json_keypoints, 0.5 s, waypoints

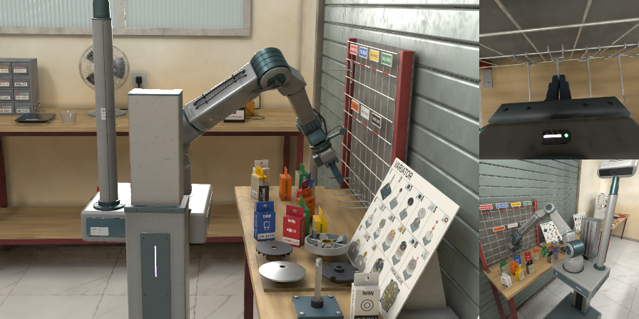R 272 -554 102, 4 -50 -86, -100 -8 0, 3. Base. Camera -1767 -249 674, 97 2 -24, 2 -100 1
{"arm": {"points": [267.3, -493.5, 205.3, 283.3, -553.0, 101.7, 260.8, -554.9, 101.8]}, "base": [0.0, 0.0, 0.000]}

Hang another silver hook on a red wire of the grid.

{"arm": {"points": [266.0, -467.5, 393.9, 280.2, -524.6, 288.8, 260.2, -526.3, 289.0]}}
